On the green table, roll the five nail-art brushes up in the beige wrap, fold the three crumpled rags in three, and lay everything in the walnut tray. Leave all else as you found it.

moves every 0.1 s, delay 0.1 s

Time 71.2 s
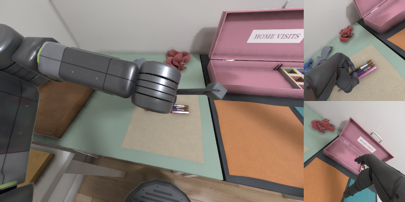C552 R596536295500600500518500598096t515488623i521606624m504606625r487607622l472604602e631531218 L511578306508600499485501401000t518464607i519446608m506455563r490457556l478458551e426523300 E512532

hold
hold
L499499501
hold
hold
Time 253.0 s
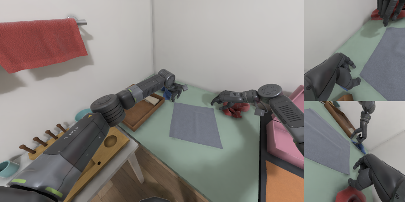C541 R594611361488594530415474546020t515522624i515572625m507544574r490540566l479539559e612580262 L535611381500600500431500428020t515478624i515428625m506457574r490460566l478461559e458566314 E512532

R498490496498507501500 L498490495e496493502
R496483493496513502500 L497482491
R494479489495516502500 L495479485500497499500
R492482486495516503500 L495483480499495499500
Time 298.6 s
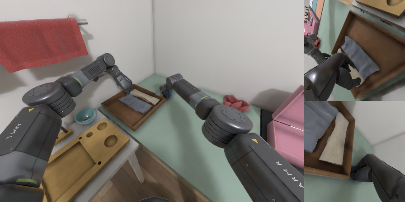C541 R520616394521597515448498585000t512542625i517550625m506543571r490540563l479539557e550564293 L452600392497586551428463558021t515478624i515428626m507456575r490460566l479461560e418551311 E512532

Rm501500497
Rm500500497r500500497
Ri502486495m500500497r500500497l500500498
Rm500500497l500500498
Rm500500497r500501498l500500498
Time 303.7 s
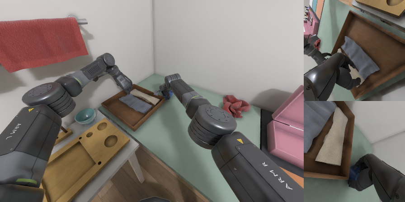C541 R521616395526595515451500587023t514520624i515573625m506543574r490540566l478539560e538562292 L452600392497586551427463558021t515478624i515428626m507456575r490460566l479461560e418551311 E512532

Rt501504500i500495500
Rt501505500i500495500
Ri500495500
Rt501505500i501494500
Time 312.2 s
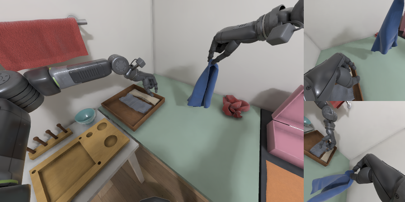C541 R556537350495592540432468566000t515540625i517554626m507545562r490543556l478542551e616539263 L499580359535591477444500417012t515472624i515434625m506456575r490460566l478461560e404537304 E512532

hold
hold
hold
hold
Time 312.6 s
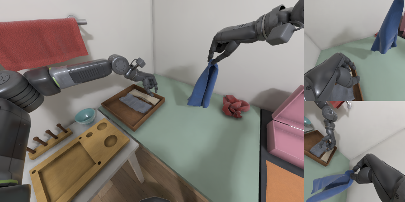C541 R556537350495592540432468566000t515540625i517554626m507545562r490543556l478542551e616539263 L499580359535591477444500417012t515472624i515434625m506456575r490460566l478461560e404537304 E512532

hold
hold
hold
hold
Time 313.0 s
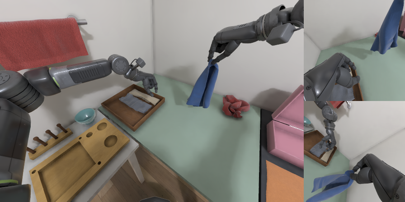C541 R556537350495592540432468566000t515540625i517554626m507545562r490543556l478542551e616539263 L499580359535591477444500417012t515472624i515434625m506456575r490460566l478461560e405537304 E512532

hold
hold
hold
hold
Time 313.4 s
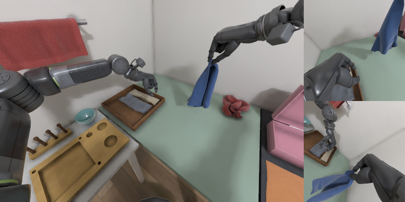C541 R556537350495592540432468566000t515540625i517554626m507545562r490543556l478542551e616539263 L499580359535591477444500417012t515472624i515434625m506456575r490460566l478461560e405537304 E512532

hold
hold
hold
hold
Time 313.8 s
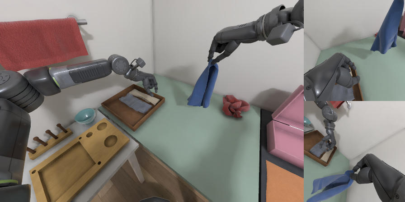C541 R556537350495592540432468566000t515540625i517554626m507545562r490543556l478542551e616539263 L499580359535591477444500417012t515472624i515434625m506456575r490460566l478461560e405537304 E512532

hold
hold
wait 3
R500499499500502501500 L502499498499499500500
R500500499500505502500 L504498497499497499500
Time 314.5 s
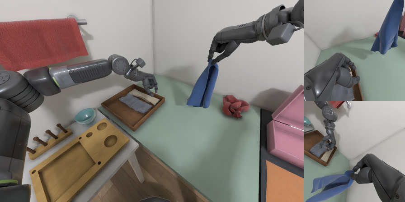C541 R556537350495592540432468566000t515540625i517554626m507545562r490543556l478542551e616539263 L499581359536591477445500417012t515472624i515434625m506456575r490460566l478461560e405537304 E512532

R501500499501507502500 L505498497499496499500
R501500498501507502500 L505498497500496499500
R500499498501507503500 L506499497499496499500
R500500499500508503500 L507499497499495498500
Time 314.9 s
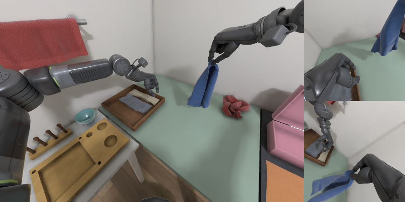C541 R557537350496591541439465571000t515540625i517554626m507545562r490543556l478542551e617539262 L501580358538590478449500414012t515472624i515434625m506456575r490460566l478461560e405536304 E512532

R501500500500510503500 L507498497499495498500e503494500
R501500499500510503500 L508498497499495498500e504492500
R501500499500511503500 L508498496499494498500
R501500499500511503500 L509498496499494498500
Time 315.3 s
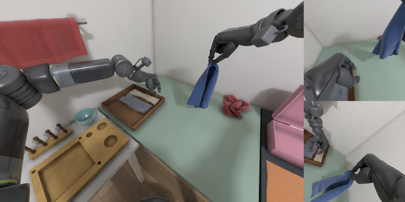C542 R557537350497591541450463578000t515540625i517554626m507545562r490543556l478542551e618539261 L505580357542588479455500411012t515472624i515434625m506456575r490460566l478461560e406534304 E512532

R501499499500512504500 L509497496499494498500
R500500499501512504500e500495498 L509498496498494498500
R501501499501512504500 L509498496498493498500
R501500499500512504500 L510497496498493497500
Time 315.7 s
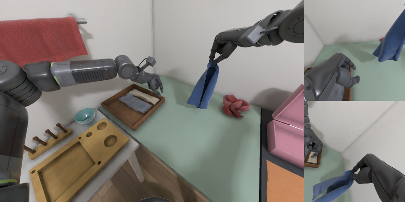C541 R558538350499591542465460585000t515540625i517554626m507545562r490543556l478542551e618538260 L508579357546587480463499407012t515472624i515434625m506456575r490460566l478461560e408531304 E512532

R501501499500513504500 L511499495499493497500
R501500500500514504500 L511498496499492497500
R501501500500514504500 L510498496498492498500
R501500499500514504500 L510498495498492498500
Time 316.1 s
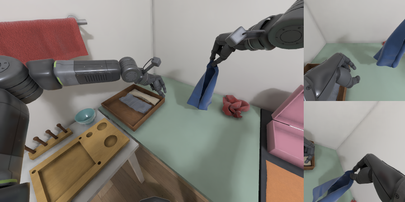C541 R558539350501591542484459590000t515540625i517554626m507545562r490543556l478542551e617537261 L513579356551585484472498404012t515472624i515434625m506456575r490460566l478461560e410529304 E512532

R500501499501514504500 L511498495498492498500
R501500499501514504500 L511498496499492497500
R501501499500514504500 L511498496499493497500
R501501500500514505500 L511498495498492497500
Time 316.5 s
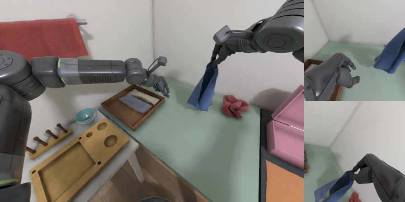C541 R559539351504591542506458591000t515540625i517554626m507545562r490543556l478542551e615536263 L518579354556582488484496401012t515472624i515434625m506456575r490460566l478461560e414526305 E512532

R500501500500514505500 L511497495498492498500e511494502
R501500499500515504500 L512497495498492498500e513493502
R501500499500514504500 L511498496499493498500
R501500499500514504500e491493507 L511499495498493497500
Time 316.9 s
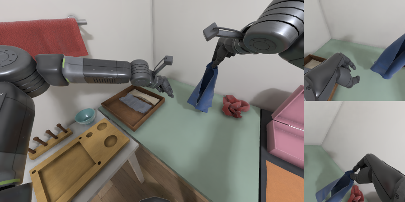C541 R560540351506591541526459588000t515540625i517554626m507545562r490543556l478542551e611534267 L523578353559580492494494400012t515472624i515434625m506456575r490460566l478461560e419524306 E512532

R501500500500513504500 L510498496498493497500
R501500499501513504500 L510498495498492498500
R501501499500513504500 L509499495499493498500
R501501500500513504500 L510498496499493498500
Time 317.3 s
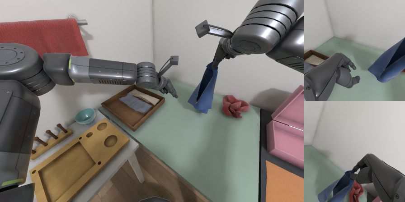C541 R560541351507591540541460582000t515540625i517554626m507545562r490543556l478542551e609533268 L526578352562578495503492400012t515472624i515434625m506456575r490460566l478461560e422524307 E512532

R501500500500512503500 L509498496499494498500
R500500500500511503500 L509498496498494498500
R500500499500511503500 L508498496498494498500
R500500499500510503500 L508498497499494498500
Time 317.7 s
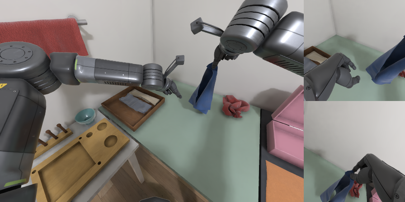C541 R561541351509592539556463574000t515540625i517554626m507545562r490543556l478542551e605532271 L530578351565576499511490401012t515472624i515434625m506456575r490460566l478461560e426523308 E512532

R501500499500509503500 L507498497499495498500
R501500499501509503500 L508498496499495498500
R500500499501509503500 L507498497499495498500
R500500499500508502500 L506498497499496499500
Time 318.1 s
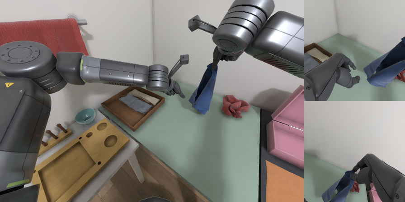C541 R561542351510592538568466565000t515540625i517554626m507545562r490543556l478542551e602531274 L534577350567574503519487403012t515472624i515434625m506456575r490460566l478461560e430523309 E512532

R500500500500507502500e494494503 L505499497499496499500e508496500
R500500500500506502500 L504499497499496499500
R500498499
hold
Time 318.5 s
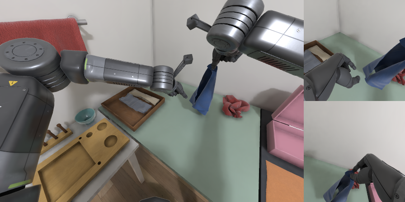C541 R562542351511592537574468559000t515540625i517554626m507545562r490543556l478542551e600530275 L536577349567574505523486404012t515472624i515434625m506456575r490460566l478461560e433522309 E512532

hold
hold
hold
hold
hold
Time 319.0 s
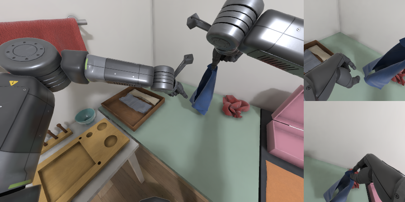C541 R562542351511592537574468560000t515540625i517554626m507545562r490543556l478542551e600530275 L536577349567574505523486404012t515472624i515434625m506456575r490460566l478461560e433522309 E512532

hold
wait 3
L501500498502498500500
L502501496504495501500
L503502494505493502500
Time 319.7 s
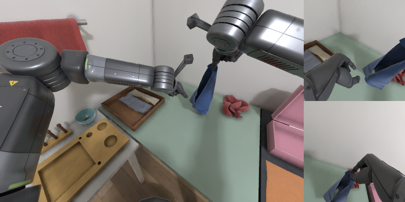C541 R562542351511592537574468560000t515540625i517554626m507545562r490543556l478542551e600530275 L536577349567574507524487404012t515472624i515434625m506456575r490460566l478461560e435522309 E512532

L504501494505492502500
L505502494506491502500
R499499499 L505502494507489502500
L506502494508488503500e527501501
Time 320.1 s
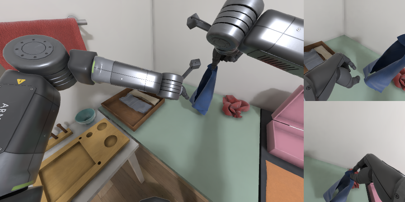C541 R562542351511592537574468560000t515540625i517554626m507545562r490543556l478542551e600530275 L537578348564574518534494406012t515472624i515434625m506456575r490460566l478461560e439521309 E512532

L507501494508488503500e528508503
L508501495508488503500e528515505
L508500496508488502500e528517505
Re499498500 L509499497508489502500e527520504
